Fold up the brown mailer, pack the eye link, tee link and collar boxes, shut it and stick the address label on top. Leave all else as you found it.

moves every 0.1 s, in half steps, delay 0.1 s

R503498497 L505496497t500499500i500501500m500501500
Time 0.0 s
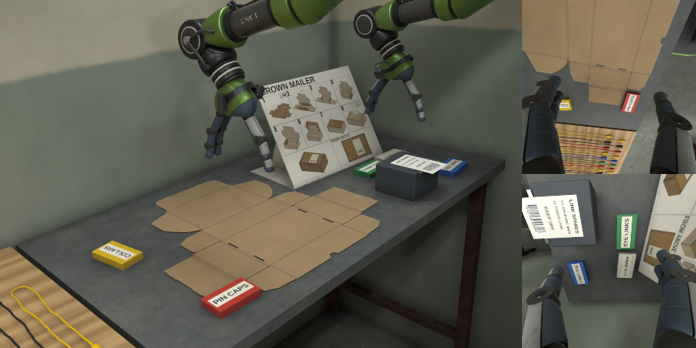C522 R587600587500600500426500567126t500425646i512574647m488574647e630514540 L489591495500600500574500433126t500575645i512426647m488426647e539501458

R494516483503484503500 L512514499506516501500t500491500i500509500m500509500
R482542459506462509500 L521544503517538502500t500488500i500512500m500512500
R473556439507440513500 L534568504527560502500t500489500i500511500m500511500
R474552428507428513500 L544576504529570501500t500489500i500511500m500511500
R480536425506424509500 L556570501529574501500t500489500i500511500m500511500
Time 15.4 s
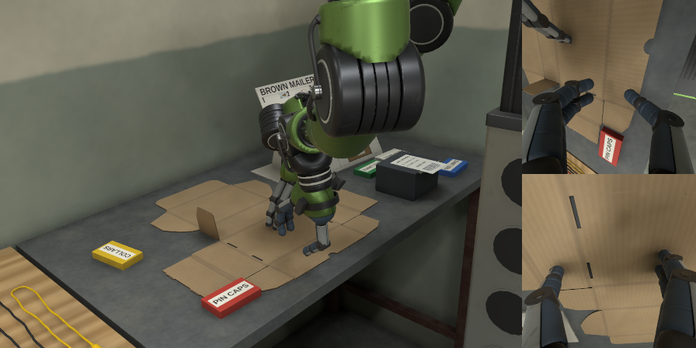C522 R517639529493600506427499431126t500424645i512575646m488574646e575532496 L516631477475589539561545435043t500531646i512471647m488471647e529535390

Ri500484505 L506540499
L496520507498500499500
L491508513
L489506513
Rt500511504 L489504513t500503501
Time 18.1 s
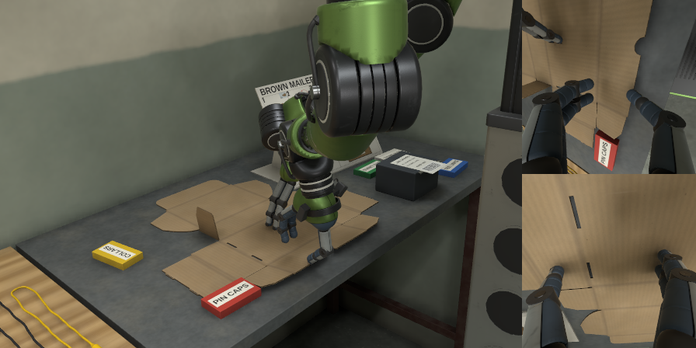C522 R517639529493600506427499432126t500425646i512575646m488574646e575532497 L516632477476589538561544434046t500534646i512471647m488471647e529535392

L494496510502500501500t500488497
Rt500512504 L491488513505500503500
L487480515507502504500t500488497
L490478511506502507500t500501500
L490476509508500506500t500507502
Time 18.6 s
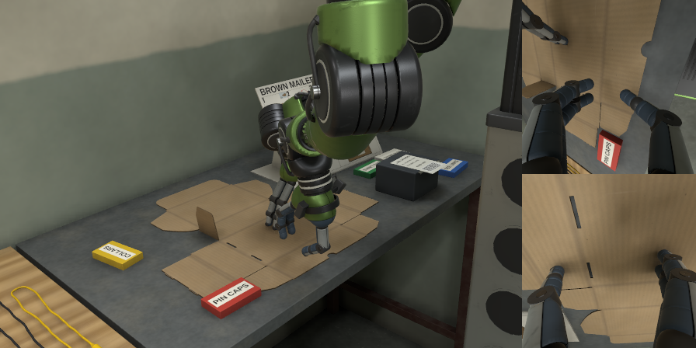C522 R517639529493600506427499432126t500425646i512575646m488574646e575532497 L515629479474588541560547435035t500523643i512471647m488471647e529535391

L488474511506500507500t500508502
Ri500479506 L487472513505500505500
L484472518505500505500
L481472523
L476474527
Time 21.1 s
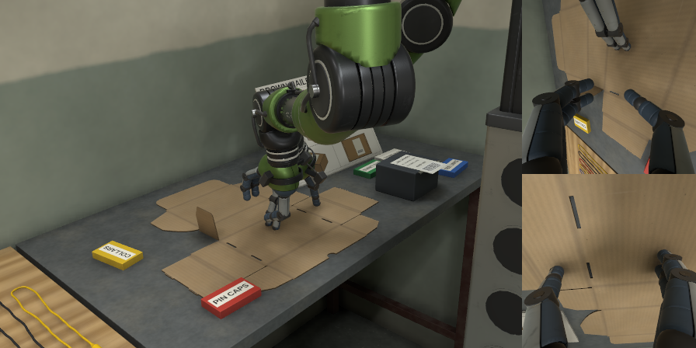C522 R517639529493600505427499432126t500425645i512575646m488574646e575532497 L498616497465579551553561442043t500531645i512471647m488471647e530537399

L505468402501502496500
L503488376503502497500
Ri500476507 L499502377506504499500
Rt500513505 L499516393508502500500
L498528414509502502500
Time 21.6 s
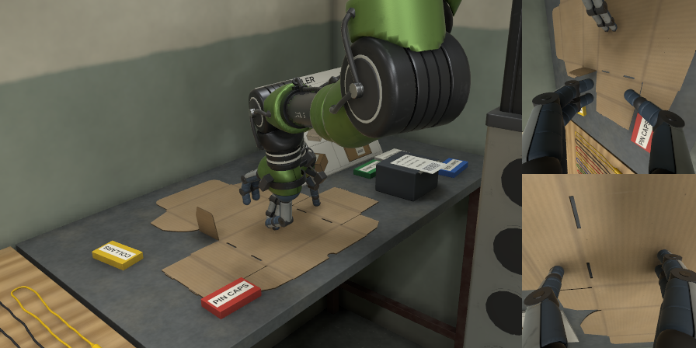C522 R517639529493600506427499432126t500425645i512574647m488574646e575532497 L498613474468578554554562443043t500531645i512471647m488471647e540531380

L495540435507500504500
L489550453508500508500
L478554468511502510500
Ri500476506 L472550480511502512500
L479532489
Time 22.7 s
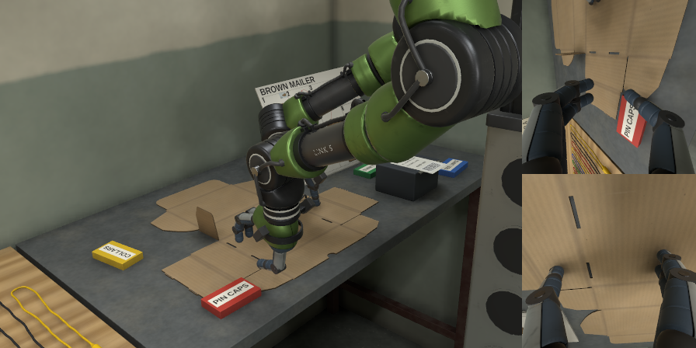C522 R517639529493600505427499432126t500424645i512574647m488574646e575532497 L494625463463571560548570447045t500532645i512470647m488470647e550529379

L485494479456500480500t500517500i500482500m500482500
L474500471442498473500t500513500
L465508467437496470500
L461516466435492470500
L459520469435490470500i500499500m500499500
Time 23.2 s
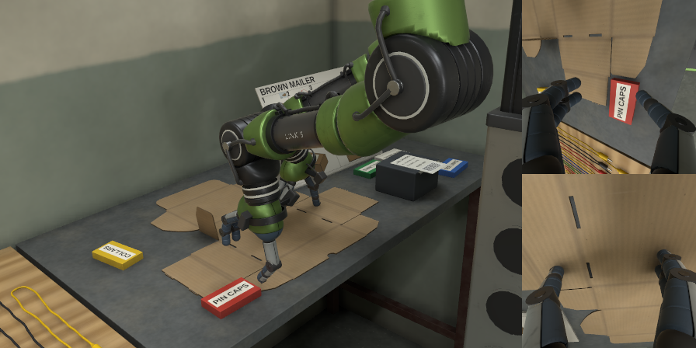C522 R517639529493600506427499432126t500425645i512574647m488574646e575532497 L489626456477593529559537428079t500548645i512452647m488452647e543534392

L458524471435488470500
L461524476442488475500
Rt500515505i500476505 L474516486461492483500
hold
hold
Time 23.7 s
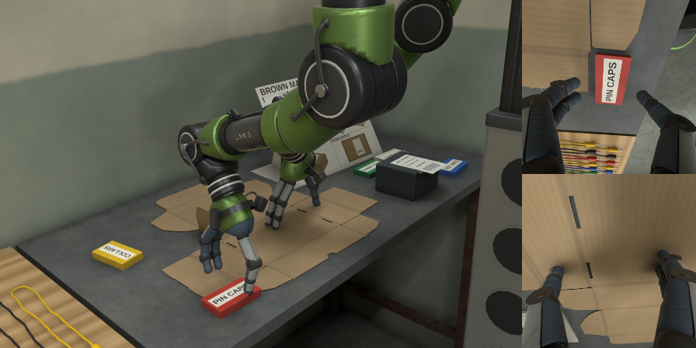C522 R517639529493600505427499432126t500425645i512574646m488574646e575532496 L483630450492599494567501426080t500549645i512452647m488452647e528537409

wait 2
Ri500475507
hold
L500506500t500495500i500505500m500505500
L500524500
L500540500t500495500i500505500m500505500
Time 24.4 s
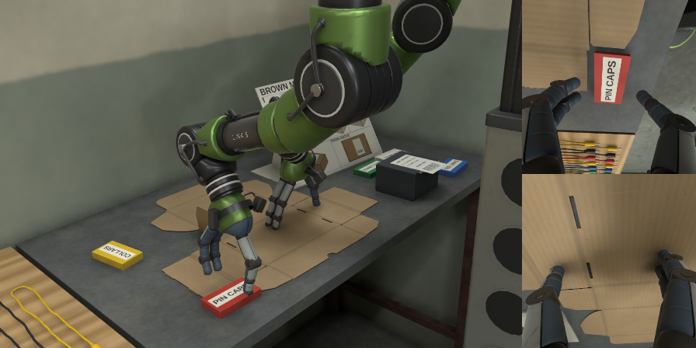C522 R517639529493600506427499432126t500425645i512575646m488574646e575532497 L483630450492599493567500426076t500547645i512454647m488454647e527537410

L500548502t500495500i500505500m500505500
L500542502t500495500i500505500m500505500
L500526502t500495500i500505500m500505500
Ri500474507 L500512500t500495500i500505500m500505500
Lt500495500i500505500m500505500
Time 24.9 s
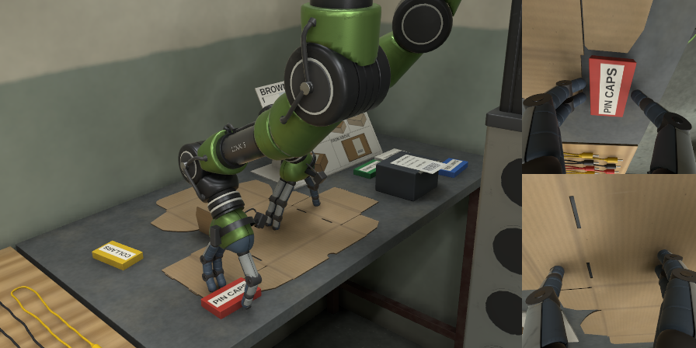C522 R517639529493600506427499432126t500425645i512575646m488574646e575532497 L483639450492599493567500426060t500539645i512462647m488462647e525537413

Lt500495500i500505500m500505500
Lt500495500i500505500m500505500
Ri500474507 Lt500495500i500505500m500505500
Lt500499500i500501500m500501500
Lt500495499i500503499m500503499
Lt500492498i500506499m500506499
Lt500491498i500507499m500507499
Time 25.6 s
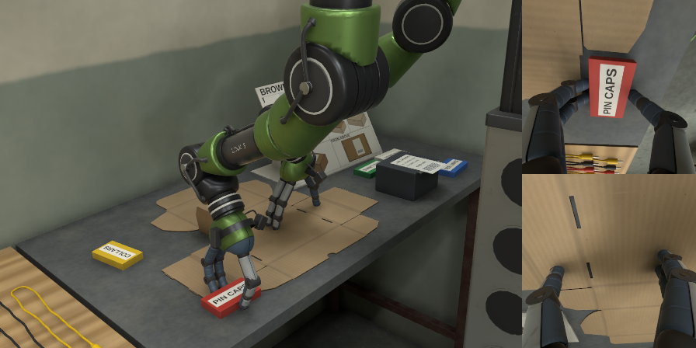C522 R517639529493600506427499432126t500425645i512574646m488574646e575532497 L483639450492599493567500426051t500534645i512466647m488466647e525537413

Ri500473507 Lt500491498i500508499m500508499
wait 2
L500494502
L500476502
L500456502
L500434500
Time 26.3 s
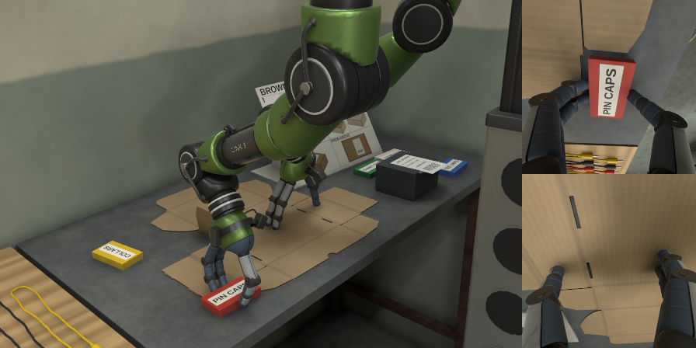C522 R517639529493600505427499432126t500425645i512574646m488574646e575532497 L483637450492599493567500426050t500533645i512466647m488466647e526537412

L500432500
L500450500
hold
hold
L499500502
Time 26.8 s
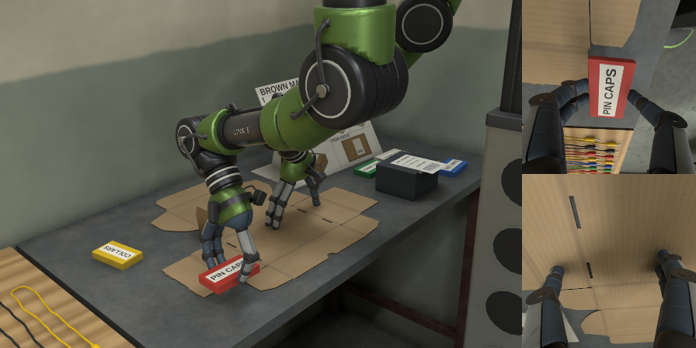C522 R517639529493600506427499432126t500425645i512574647m488574646e575532497 L483626450492599493567500426050t500533645i512466647m488466647e529537408

L499500502
Rt500515506i500472507 L486500503500508500500
L450506506500536500500
L410510510500564500500
L383514512498584500500
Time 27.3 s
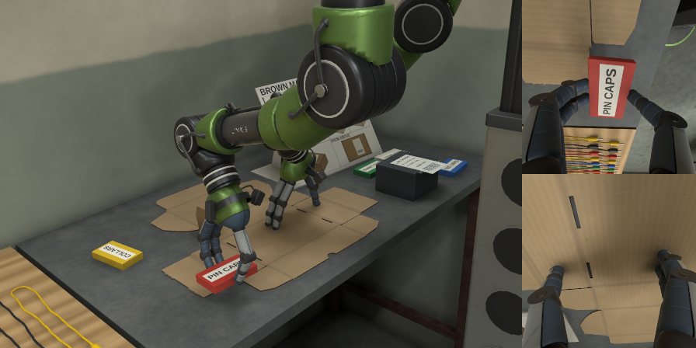C522 R517639529493600506427499432126t500425646i512574647m488574646e575532497 L479627450492599495559501419050t500533645i512466647m488466647e526537411

Rt500515505 L373514512498590500500
L373514512498592500500
L371512511500592502500
L373512510500592502500
L379516509499588502500
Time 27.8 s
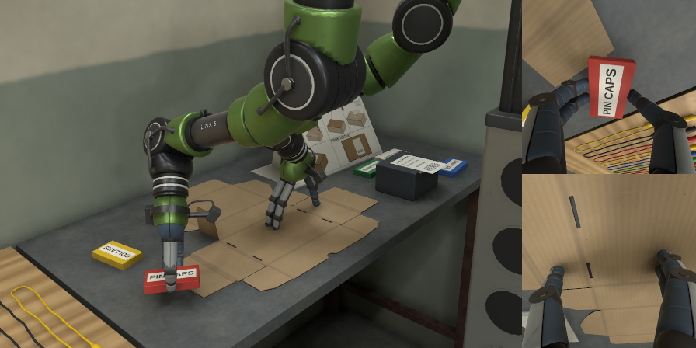C522 R517639529493600506427499432126t500425646i512574647m488574646e575532496 L452630453490600501497501400050t500533645i512466647m488466647e516536420

Rt500515504 L395526509499576502500
L419536507499558502500
L454542505500534502500
L480540503
L496526501
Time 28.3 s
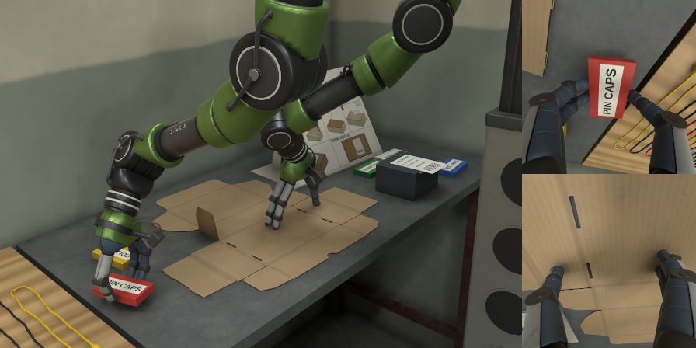C522 R517639529493600505427499432126t500425645i512574647m488574646e575532496 L434636454491600505453500411050t500533645i512466647m488466647e506534426

L500512502
hold
hold
Rt500515505
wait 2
Rt500515506 L502500500
hold
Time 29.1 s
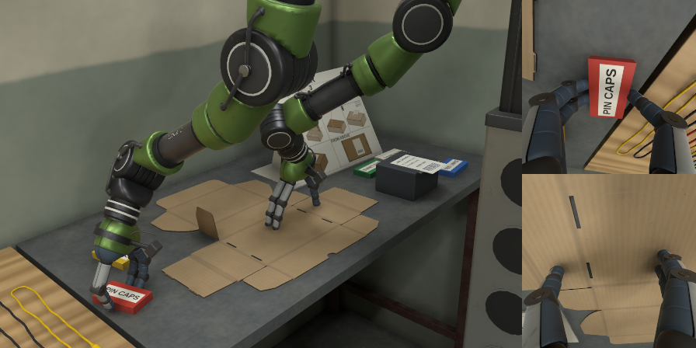C522 R517639529493600505427499432126t500425645i512574647m488574646e575532497 L434639454491599505453500412050t500533645i512466647m488466647e505534426

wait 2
Rt500516505 Lt500493499i500507499m500507499
Lt500497500i500503500m500503500
Lt500501500i500499500m500499500
Lt500502500i500498500m500498500
Lt500503500i500497500m500497500
Lt500503500i500496500m500496500
Lt500507500i500493500m500493500
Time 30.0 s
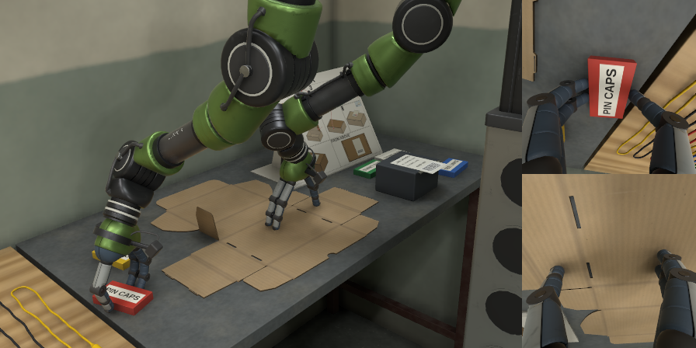C522 R517639529493600505427499432126t500425646i512574647m488574646e575532497 L434639454491599505453500412056t500537645i512463647m488463647e505534426

L500500500i500495500m500495500
hold
hold
Li500499500m500499500
Rt500515505 L500490502
Ri500472506 L500474502
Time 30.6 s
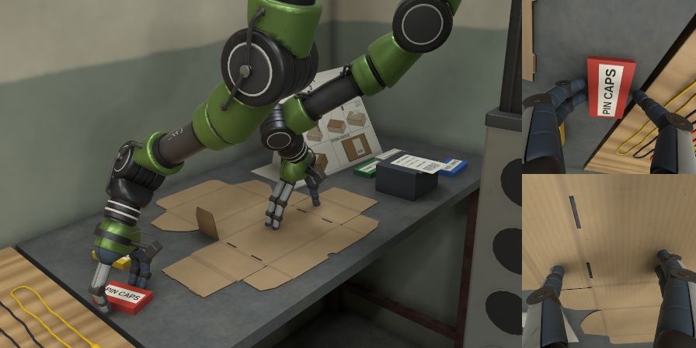C522 R517639529493600505427499432126t500425646i512574647m488574646e575532497 L434639454491599505453500412067t500543645i512459647m488459647e505534426

L500456502
L502442501
L517444529503504495500
L537454567506510490500
L556466602510518483500
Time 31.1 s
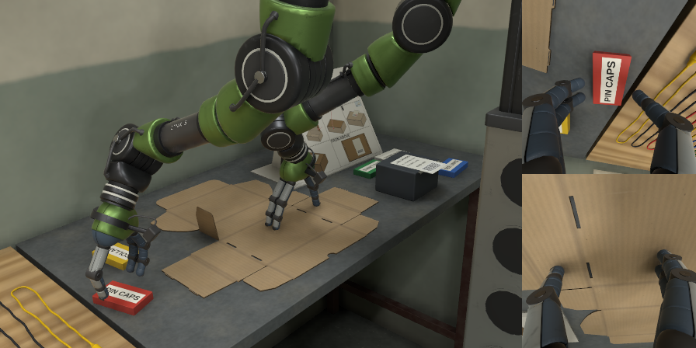C522 R517639529493600506427499432126t500425645i512574646m488574646e575532497 L436628458493600507451502413067t500543645i512458647m488458647e511535423

L566472618512520481500
L568472621514522480500
L570472619516522480500
L572472618516522480500
L571472616516522480500
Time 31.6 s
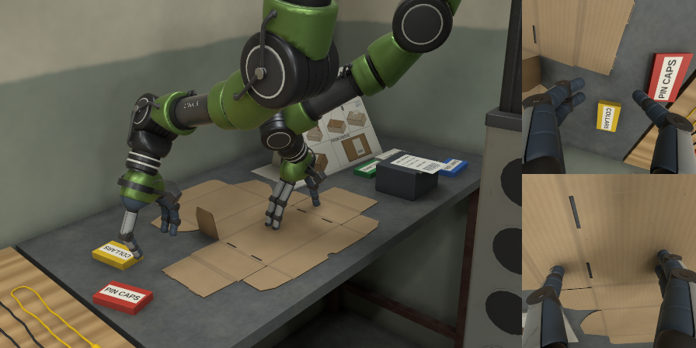C522 R517639529493600505427499432126t500425646i512574646m488574646e575532496 L449623480507599515441516421067t500543645i512458647m488458647e511535428

L572472618516522480500
Ri500472507 L573472616516522480500
L567474607514520480500
Ri500471507 L558478593513516485500
L538486565510510489500
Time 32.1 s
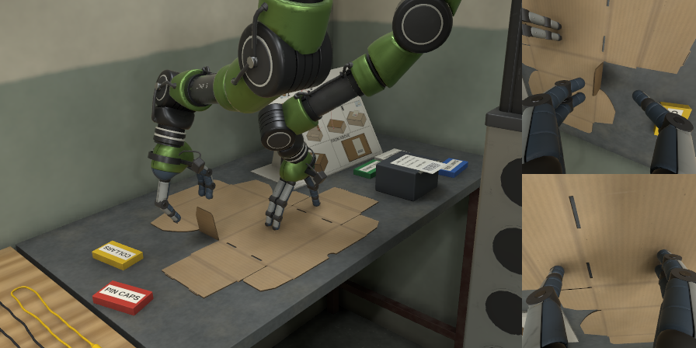C522 R517639529493600506427499432126t500425646i512574646m488574646e575532496 L464617505523594523433533434067t500543645i512458647m488458647e509532437

L523494534
hold
hold
hold
L500516500t500495500i500505500m500505500
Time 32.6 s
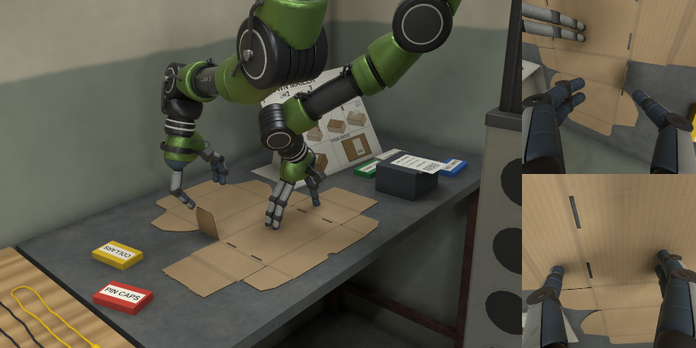C522 R517639529493600505427499432126t500425646i512574646m488574646e575532496 L468615511527593526432537437067t500543645i512458647m488458647e509532439

L500534500
L500548500t500495500i500505500m500505500
L500550502t500495500i500505500m500505500
L499550502t500495500i500505500m500505500
L500546502t500495500i500505500m500505500
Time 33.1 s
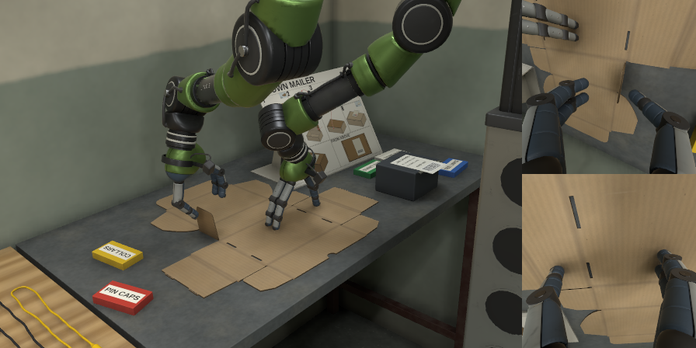C522 R517639529493600505427499432126t500425646i512574646m488574646e575532496 L468624511527593526432537437053t500536645i512465647m488465647e507530442

L500534500t500495500i500505500m500505500
L500516500500500500500t500495500i500505500m500505500
Lt500495500i500505500m500505500
Lt500495500i500505500m500506500
Lt500495500i500505500m500506500
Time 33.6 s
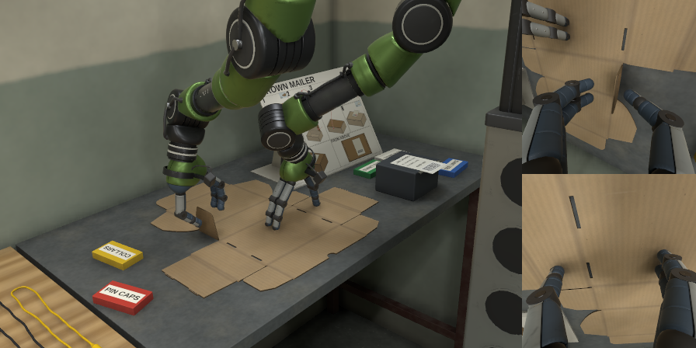C522 R517639529493600505427499432126t500425646i512574646m488574646e575532496 L468628511527593526432538437039t500528645i512472647m488472647e505529444

Lt500495500i500505500m500506500
Ri500470507 Lt500495500i500505500m500506500
Lt500495500i500505500m500506500
Lt500495500i500505500m500506500
R508518498t500515504 Lt500495500i500505500m500506500
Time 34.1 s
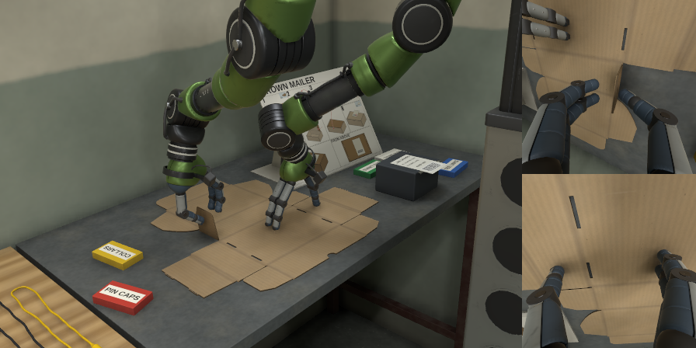C522 R517639529493600505427499432126t500425646i512574646m488574646e575532496 L468628511527593526432538437022t500520645i512480647m488482647e505529444

R508504498 Lt500495500i500505500m500506500
R508486498 Lt500495500i500506500m500506500
R508470498i500471507 Lt500495500i500506500m500506500
R508462498t500507502i500479504 Lt500495500i500506500m500506500
R506468499t500492498i500496501 Lt500495500i500506500m500506500
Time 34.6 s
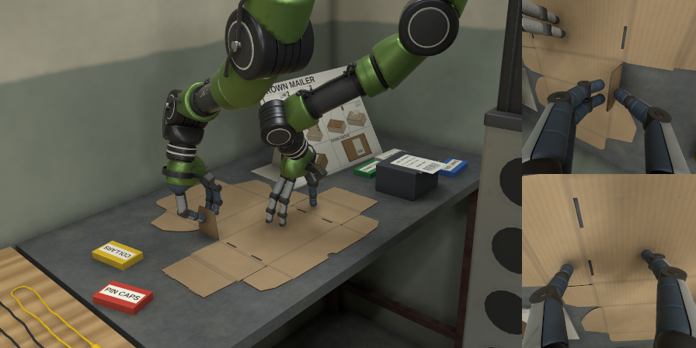C522 R518636529494600506427500431105t500439649i512548653m488574646e579534495 L468628512528593526432538437009t500514645i512487647m488489647e506529444

Rt500487497i500520496 Lt500495500i500506500m500506500
Rt500488497i500525494 L503500497t500495500i500506500m500505500
Rt500493498i500522494 Lt500499499i500503499m500502499
Lt500491496i500507497m500508496
R501498496t500499499 L501500496t500482490i500513493m500515492
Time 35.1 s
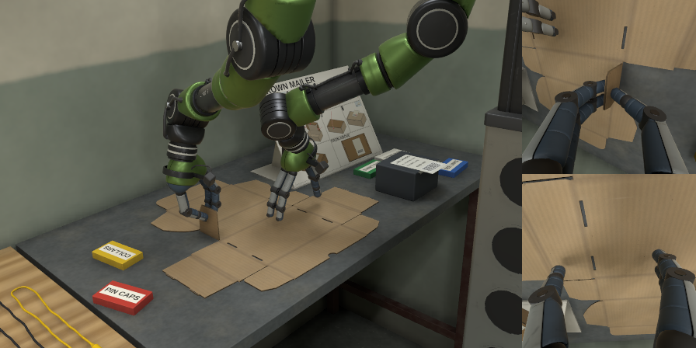C522 R518633529494600507428500431126t500425646i512572648m488574646e581534495 L468628512527593525432537437000t500511645i512493647m488493647e506529444

R504498483i500502499 L504500483t500476486i500517491m500520489
R507496468 L508500467
R510496456500502500500 L510500454
R511494452 L511498450
R509494451 L509498451
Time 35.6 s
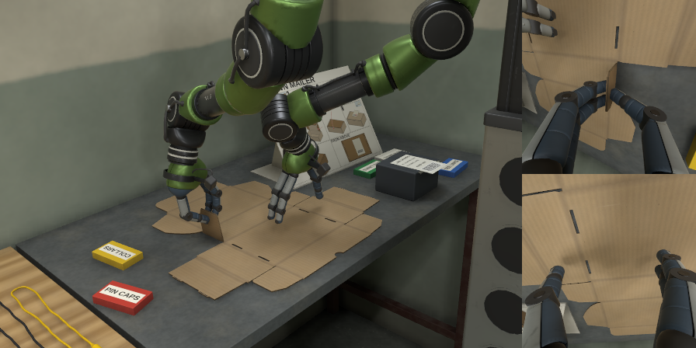C522 R519633523494600507427500432126t500425645i512574647m488574646e584535493 L469628505527593526432537437000t500508644i512494646m488495646e509532437

R509496451 L511500452
R509496453 L509500453
R510496454 L511500452
R507494453 L509498451
R509496451498502500500 L511498450
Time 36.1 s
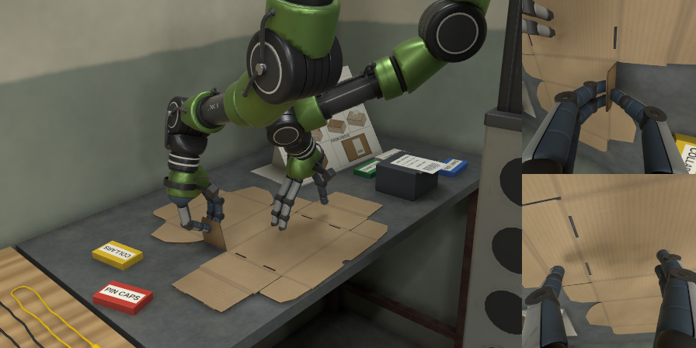C522 R521632513494600507427500432126t500425645i512574647m488574646e587536490 L471628495527593526432538437000t500508644i512494646m488495646e514535428

R511496450 L511498450
R510496454 L510500454
R507498468 L507500469t500479488i500518491m500518491
L504500485
R503500495500500500500
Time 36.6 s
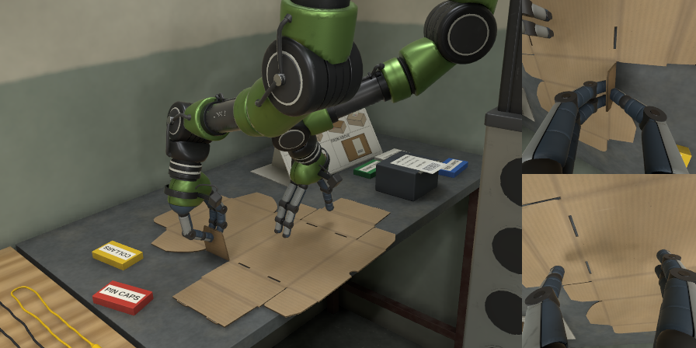C522 R522631505494600506426500432126t500425645i512574647m488574646e589536489 L472628487527593526432538437000t500508644i512494646m488495646e519537421

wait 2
R502498500
hold
L503498497
L503498497
L503498497
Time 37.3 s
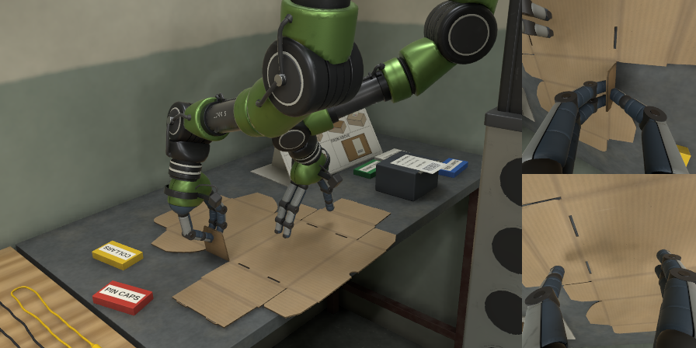C522 R522631505494600506426500432126t500425645i512574647m488574646e590536488 L473628487527593526432538437000t500508644i512494646m488495646e519537421

hold
hold
R494484528500502500500 Lt500489495i500509496m500509496
R489470558500504500500 Lt500499500i500501500m500501500
R483456582500506500500 Lt500501500i500499500m500499500
R482454589 Lt500502500i500497500m500497500
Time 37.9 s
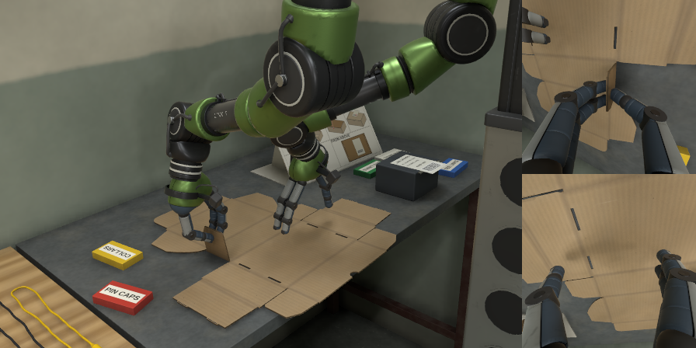C522 R521627512494600506425500434126t500425645i512574647m488574646e589536490 L473628487527593526432538437000t500510645i512492646m488494646e519537421

R482454589502504500500 Lt500503499i500496499m500496499
R484454588502504500500 L502494500t500508500i500491500m500489500
R486454586502506500500 L501474498t500517500i500483500m500481500
R487456583 L501450498t500517501i500482501m500480501
R487460575500504500500 L502432500
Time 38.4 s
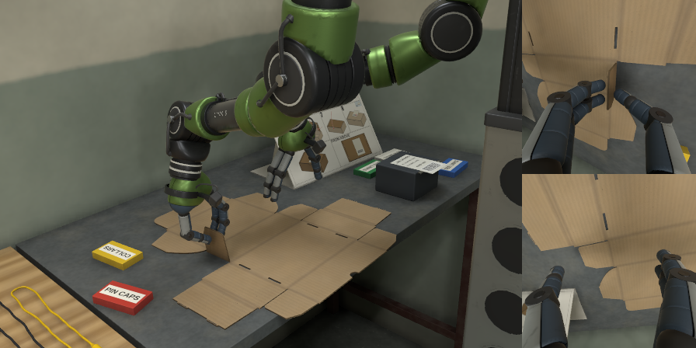C522 R517618529495600506423500436126t500425645i512574647m488574646e585535494 L473626487527593525432537437024t500522645i512481646m488481646e520537419

R490468562500504500500 L506430499502496500500
R493478541 L528446489506478499500i500497500
L551464481514456497500t500501500
L566482476520440497500i500499500
L569488477522434497500
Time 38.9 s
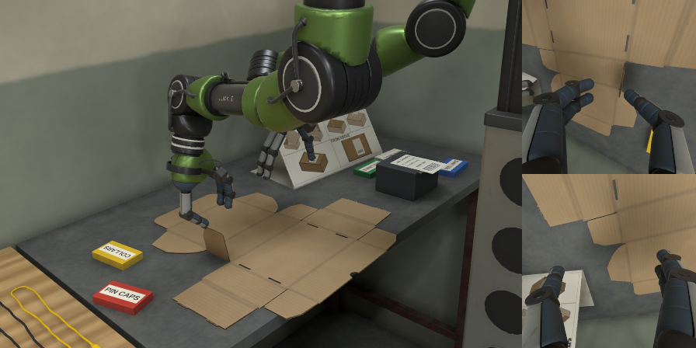C522 R515613540495600506422500438126t500425645i512574647m488574646e582534497 L477615485523591534442541429043t500530645i512471647m488470647e527537410

L566494482524434496500
L565498486526434496500
L563502489526434496500
L561504487525434494500
L560504485527434491500
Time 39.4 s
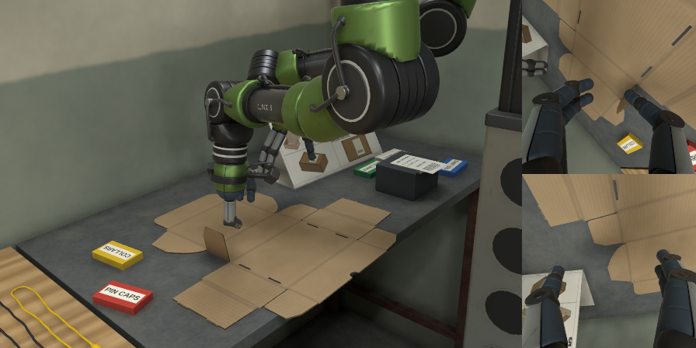C522 R515613540495600506422500438126t500425645i512574647m488574646e582534497 L491614483503583556482556419043t500531645i512470647m488470647e537535393

L560506483529436491500
L561506481531436491500
L561504481530438489500
L561500479532438486500
L555498481531442484500
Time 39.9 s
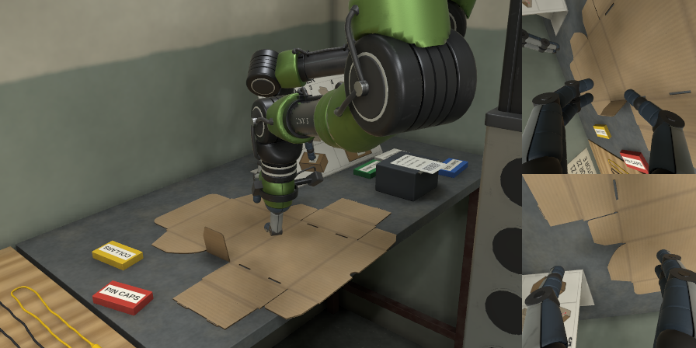C522 R515613540495600506422500438126t500425645i512574647m488574646e582534497 L504615479475569568526573436043t500531645i512470647m488470647e537530376

L539498484523460486500
hold
L507500496
hold
L502500500500500500500
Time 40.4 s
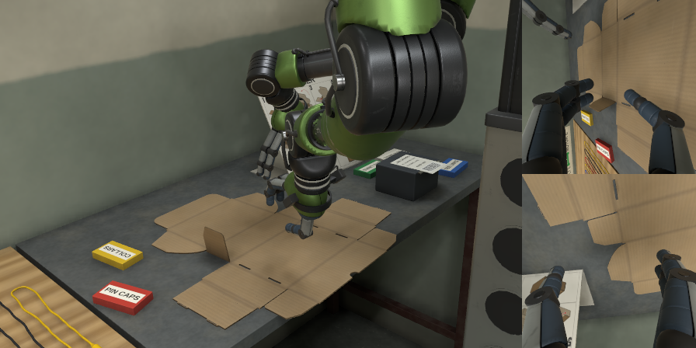C522 R515613540495600506422500438126t500425645i512574647m488574646e582534497 L509614477467563570540576450043t500531645i512470647m488470647e533528371

hold
hold
B499500501
B491500506
B476500516
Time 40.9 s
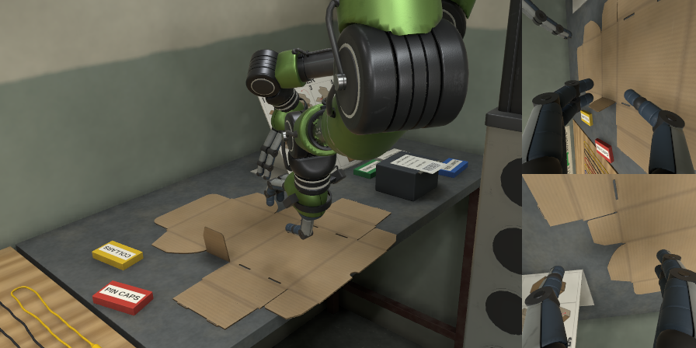C522 R515614539495600506422500437126t500425645i512574647m488574646e582534496 L509615477467564570541576450043t500531645i512470647m488470647e534528370

B460500527
R510492491502500501500 B449500534
B446500535
B451500532
B464499524
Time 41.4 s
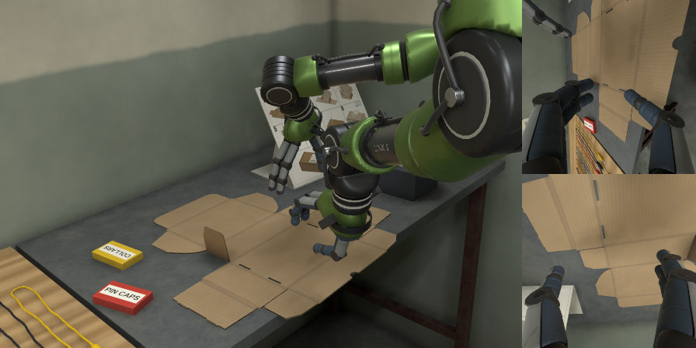C522 R522612513494600507429500429126t500425645i512574647m488574646e594534479 L523614450459563566545577455043t500531645i512470647m488470647e559528348

B481499513
hold
R489510513
hold
hold
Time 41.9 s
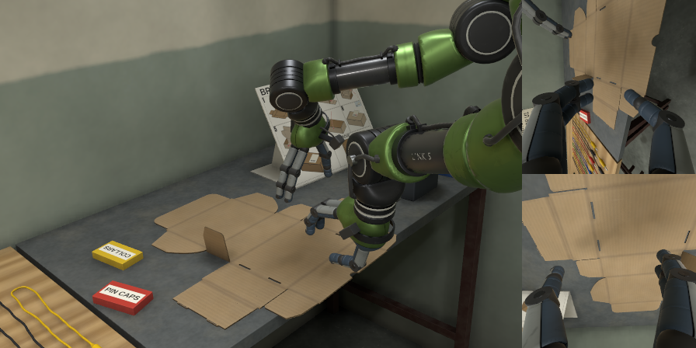C522 R522614511494600506431500428126t500425645i512574647m488574646e595534477 L524615449458564564547576456043t500531645i512470647m488470647e564528345

hold
hold
hold
hold
R497502505
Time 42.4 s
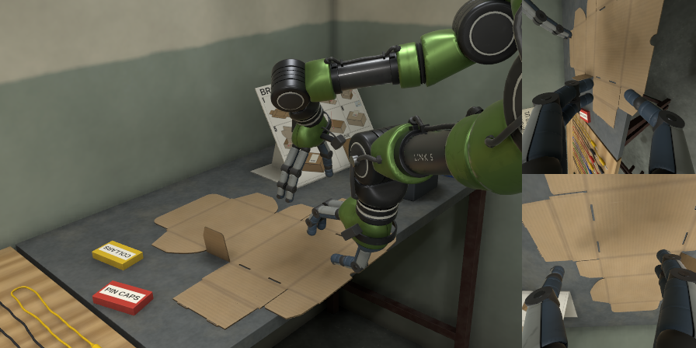C522 R523613509494600506431500428126t500425645i512574647m488574646e595534476 L526614447457563565547577456043t500531645i512470647m488470647e564528345

hold
hold
hold
R503500497 L503500497
R504512499e500514500 L504512499e500514500
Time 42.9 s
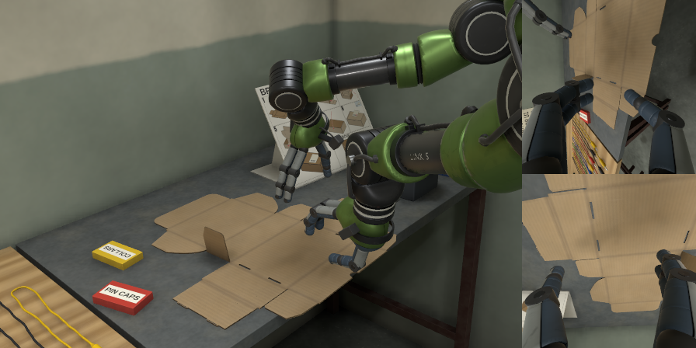C522 R523613510494600506431500428126t500425645i512574647m488574646e595534477 L525614447458563565547576456043t500531645i512470647m488470647e564528345

R502530500e498530500 L502530500e500532500
R500546502e500546500 L500546502e500548500
R500550500e500552500 L500550500e500552500
R500544500e500548500 L502544500e500548500
R502528500e502532500 L502528500e500532498
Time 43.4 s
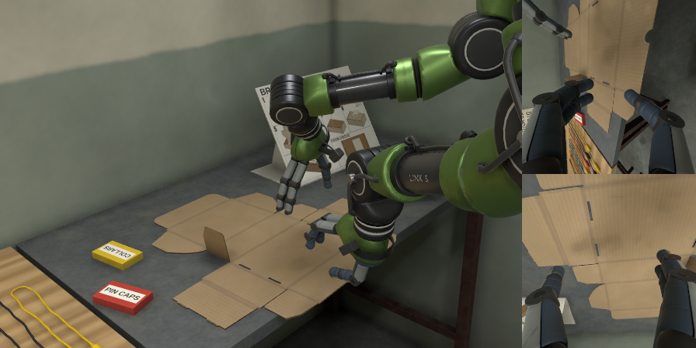C522 R523622510494600506431500428126t500425645i512574647m488574646e595543477 L525623448458563565547576456043t500531645i512470647m488470647e564537345

hold
hold
hold
R502500500 L502500500
hold
R502500500 L502502500
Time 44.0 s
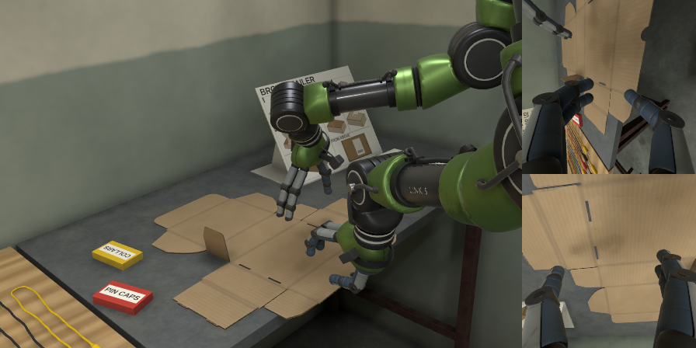C522 R523624510494600506431500428126t500425645i512574647m488574646e595545477 L525625448458563565547576456043t500531645i512470647m488470647e564538345

R501522498 L505522495
R500550498 L510546489500498500500
R499552496 L511562487
R500532498 L508560492
L500552500
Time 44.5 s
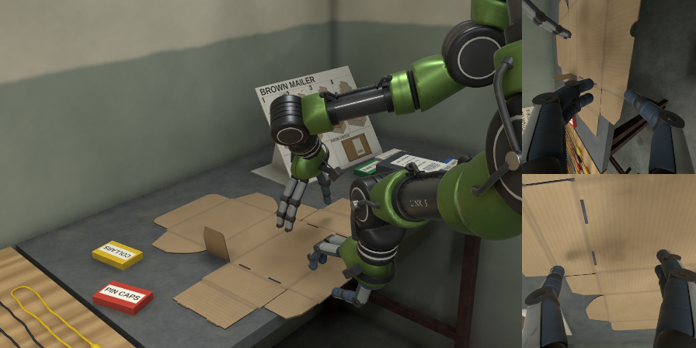C522 R522631510494600506431500428126t500425645i512574647m488574646e592544477 L527633446457563564547577456043t500531645i512470647m488470647e562540347

L494542508
L494528510
L497516505
hold
hold
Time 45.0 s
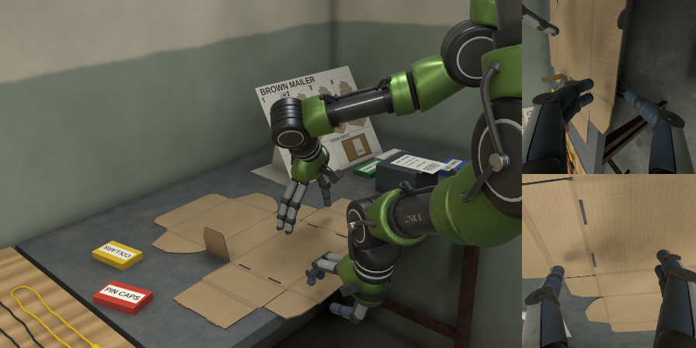C522 R523631510494600506431500428126t500425645i512574647m488574646e592544477 L525640447457563564547576456043t500531645i512470647m488470647e562541351

hold
R502518500 L490498511
R502536500 L480498521
R502546500 L471498532
R502542500 L471496532
R502536500 L481480523
